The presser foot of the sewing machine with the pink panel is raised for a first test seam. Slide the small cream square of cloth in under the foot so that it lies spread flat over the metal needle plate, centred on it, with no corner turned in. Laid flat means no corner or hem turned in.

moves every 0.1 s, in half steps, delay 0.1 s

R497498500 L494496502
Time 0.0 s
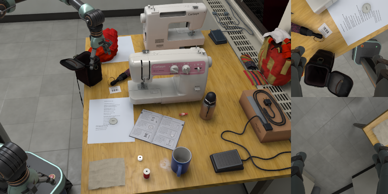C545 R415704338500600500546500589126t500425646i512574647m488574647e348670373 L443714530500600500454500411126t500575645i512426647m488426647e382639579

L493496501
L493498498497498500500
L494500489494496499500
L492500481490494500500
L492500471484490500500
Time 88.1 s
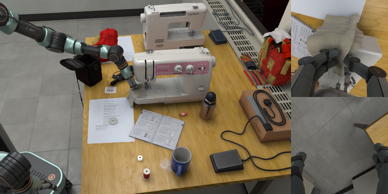C545 R415713338500600500546500589126t500425646i512574647m488574647e348679373 L489759526542590491482518597006t500513643i512491646m488489647e386698544

R500498503
hold
L496514501
L496514501t500502502
L496512501507500502500
L496510501513500503500t500503502
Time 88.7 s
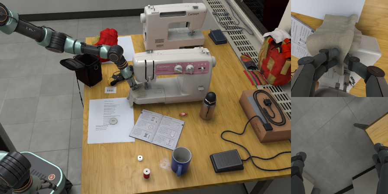C545 R415713338500600500546500589126t500425646i512574647m488574647e348679373 L489759526542590491482518597006t500513645i512490647m488489647e386698544

L496510501t500504501
hold
L495510504
hold
Lt500505500i500496500m500498500
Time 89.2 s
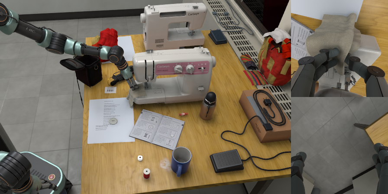C545 R415713338500600500546500589126t500425646i512574647m488574647e348679373 L489758526541591495482513597008t500515646i512491646m488489647e387698542

Lt500516500i500494500
Lt500514499i500491500
Lt500515499i500490501
Lt500518499i500494501
Lt500522501i500498502
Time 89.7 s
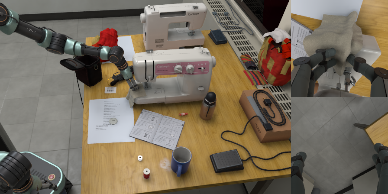C545 R415713338500600500546500589126t500425646i512574647m488574647e348679373 L489759526541591496482513598022t500524643i512484646m488487647e387698542

L494508502501500502500t500527501i500503502
L494508502t500524502i500508502
Lt500515503i500509501
Lt500508503i500512499
hold
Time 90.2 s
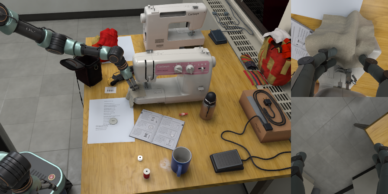C545 R415713337500600500546500589126t500425646i512574647m488574647e348680373 L489758525541591496482512598041t500546645i512489648m488487647e387698542

Li500497498
hold
hold
hold
L495514504503500503500
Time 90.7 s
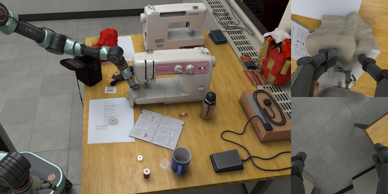C545 R415713338500600500546500589126t500425646i512574647m488574647e348679373 L489758526541591497482511598040t500545647i512489646m488487647e387698542

L495510504508500504500
hold
hold
Lt500505500
Lt500508500
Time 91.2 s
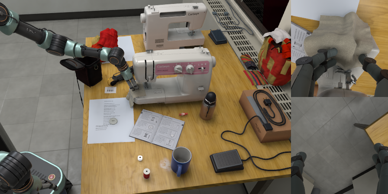C545 R415713338500600500546500589126t500425646i512574647m488574647e348680373 L489758526540592501482506598042t500547647i512488646m488487647e387699540

L495506507500498500500t500509501
L496508514503498500500t500510501
L494508518504500502500t500509500
L494508518t500508500
Lt500506500i500501501
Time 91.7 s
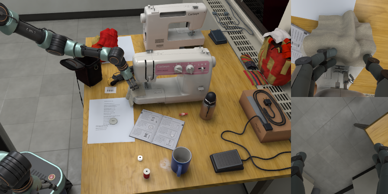C545 R415713338500600500546500589126t500425646i512574647m488574647e348680373 L489758527540592503482504598053t500557648i512487646m488487647e387699540

Lt500504500
Li500503502
Li500504501
Lt500493498i500505501
Lt500495498i500505500
Li500504498
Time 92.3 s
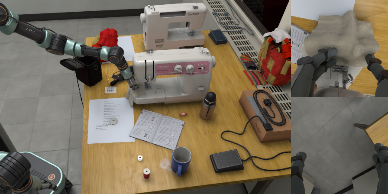C545 R415713338500600500546500589126t500425646i512574647m488574647e348680373 L489758527540592502482505598054t500559647i512488648m488487647e387699541

Li500503497
Li500501497
Li500498498
Li500495500
Lt500503500i500493503
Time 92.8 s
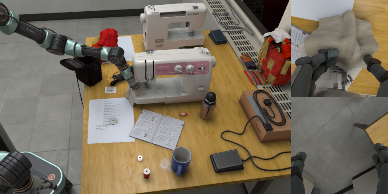C545 R415713338500600500546500589126t500425646i512574647m488574647e348680373 L489759528539592503482505598051t500556646i512490644m488487647e387699541

Lt500507499i500493504
Lt500510499i500496504
Lt500503500i500499504
Lt500496500i500500503
Li500499503
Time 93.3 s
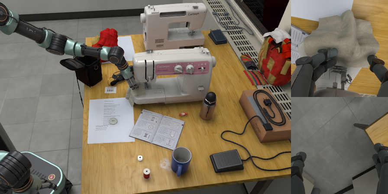C545 R415713338500600500546500589126t500425646i512574647m488574647e348680373 L489758528540592503482505598058t500563645i512490646m488487647e387699541

Lt500495500i500496503
Lt500494500i500493504
Li500490504
Li500487503
Li500485503
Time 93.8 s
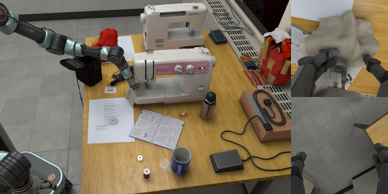C545 R415713338500600500546500589126t500425646i512574647m488574647e348679373 L489758528539592503482505598049t500554645i512490647m488487647e387698541

Li500485502
Li500484502
Li500485503
Li500488504
Li500496504
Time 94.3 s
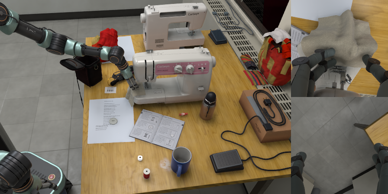C545 R415713338500600500546500589126t500425646i512574647m488574647e348679373 L489759529539592503482504598051t500554645i512483645m488487647e387698541

Li500503503
Li500508501
Li500509501
Li500509500
hold
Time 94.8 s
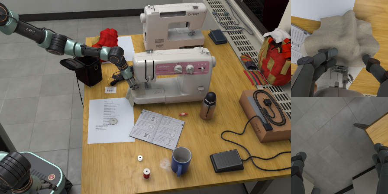C545 R415713337500600500546500589126t500425646i512574647m488574647e348679373 L489758527540592502482505598048t500554645i512490647m488487647e387699541

L495508509500498500500i500504499
L495508509497498500500i500498498
L495506507497500500500i500491499
Li500491499
L494504502i500490499
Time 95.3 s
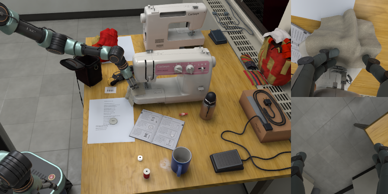C545 R415713338500600500546500589126t500425646i512574647m488574647e348680373 L489758528540592501482507598048t500553645i512490645m488487647e387698542

Lt500502501i500493501
Lt500505501i500500501
Lt500508501i500504502
Lt500510500
Lt500509499i500488500m500489500
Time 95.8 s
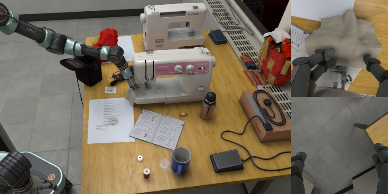C545 R415713338500600500546500589126t500425646i512574647m488574647e348680373 L489758528540592501482507598055t500557646i512484646m488487647e387698542

Lt500503499i500490499m500488500
Lt500495499i500491498m500488500
Lt500492500i500490498m500486500
L497502500t500492500i500488499m500486500
Lt500491500i500485500
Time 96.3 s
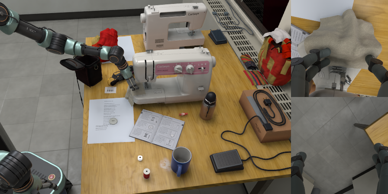C545 R415713338500600500546500589126t500425646i512574647m488574647e348680373 L489759529540592501482507598069t500559645i512474644m488472647e387698542

Lt500489500i500488501
Lt500487501i500494502m500497500
Lt500486502
Lt500486503i500499503
R497500497 L498500491t500487504i500501503
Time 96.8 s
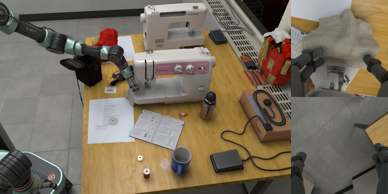C545 R415713338500600500546500589126t500425646i512574647m488574647e348679373 L488759530540592501482506598076t500556645i512462646m488463647e387698542

Li500502503
Li500502502
Lt500489501i500502500
L500504490503498500500
L500504490506498501500
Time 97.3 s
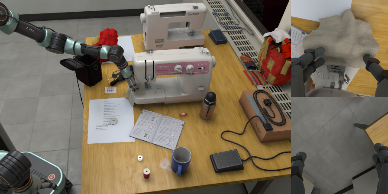C545 R415713338500600500546500589126t500425646i512574647m488574647e348679373 L488758530540592501482506598075t500556648i512463648m488463647e387698542

hold
Lt500502497i500498499
R497498500 Lt500510494i500494498
L496504501i500490497
Lt500506498i500488498
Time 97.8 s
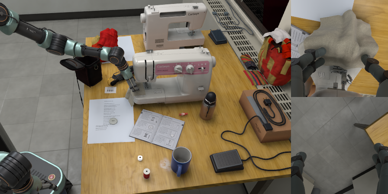C545 R415713338500600500546500589126t500425646i512574647m488574647e348679372 L489759528539592503481504598072t500554644i512466645m488463647e387699541

Lt500499501i500487499
Lt500497503i500491502
L497498500i500500503
Lt500496502i500508504
Lt500496502i500509504
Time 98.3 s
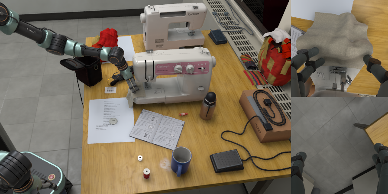C545 R415713338500600500546500589126t500425646i512574647m488574647e348680373 L488759528539592503481504598079t500555645i512454646m488463647e387699541

Lt500498501i500510503
hold
L498506504503500500500t500501499
L498506504503500497500
L497506505504500492500
L498508507504498486500
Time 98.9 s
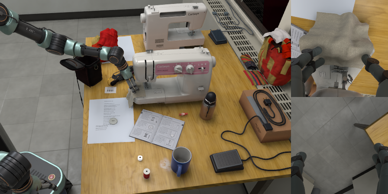C545 R415713338500600500546500589126t500425646i512574647m488574647e348679373 L489758528540591502482506598075t500553646i512458649m488463647e387699541

L498510507505498481500
L497510505505498475500
L497512505506496472500
L499512506506496472500
L499512506507496474500
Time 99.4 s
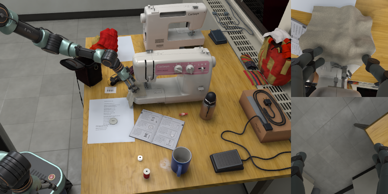C545 R415713338500600500546500589126t500425646i512574647m488574647e348679373 L489758528557582504482508598074t500553646i512460649m488463647e379702546

L498514504507496474500
L498514504507496474500
L498514504507496474500
L499514506507496474500t500501500
L499514506507496477500t500502500
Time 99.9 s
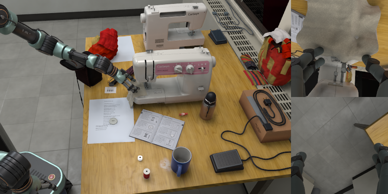C545 R415713338500600500546500589126t500425646i512574647m488574647e348679372 L489758528575566507482510598074t500553646i512461648m488463647e371705548

L501514504508496481500t500504500
L500514503506498485500t500506500
L498512504504498492500t500504500
L499512506503498497500t500501500
L499512506503498500500t500499500
